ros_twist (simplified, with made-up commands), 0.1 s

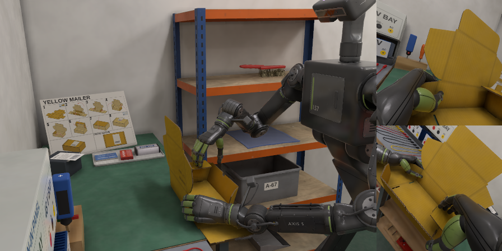R 448 -169 94, 12 6 -99, 93 35 13, 81, tips 15 0 124, 21 94 125, 5 98 125, -13 95 122, -28 95 107. L 572 8 41, 31 -89 -35, -88 -13 -45, 0, tips 18 -52 119, 21 -65 125, 4 -58 124, -12 -55 121, -27 -60 109. Base. Camera 819 932 556, -25 -93 -27, -96 26 -3

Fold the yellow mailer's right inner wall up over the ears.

right_twist: {linear: {x: -0.003, y: 0.004, z: -0.028}, angular: {x: 0.33, y: -0.63, z: -0.10}}
right_gripper: {position: 0.085}
right_thumb: {thumb_x: 0.000, thumb_y: 0.000, thumb_z: 0.000}
right_index: {index_x: 0.000, index_y: 0.000, index_z: 0.000}
right_middle: {middle_x: 0.000, middle_y: 0.000, middle_z: 0.000}
right_ring: {ring_x: 0.000, ring_y: 0.000, ring_z: 0.000}
right_little: {little_x: 0.000, little_y: 0.000, little_z: 0.000}
left_twist: {linear: {x: 0.000, y: 0.000, z: 0.000}, angular: {x: 0.00, y: 0.00, z: 0.00}}
left_gripper: {position: 0.000}
left_thumb: {thumb_x: 0.000, thumb_y: 0.000, thumb_z: 0.000}
left_index: {index_x: 0.000, index_y: 0.000, index_z: 0.000}
left_middle: {middle_x: 0.000, middle_y: 0.000, middle_z: 0.000}
left_ring: {ring_x: 0.000, ring_y: 0.000, ring_z: 0.000}
left_little: {little_x: 0.000, little_y: 0.000, little_z: 0.000}
cmd_vel: {linear: {x: 0.000, y: 0.000}, angular: {z: 0.00}}
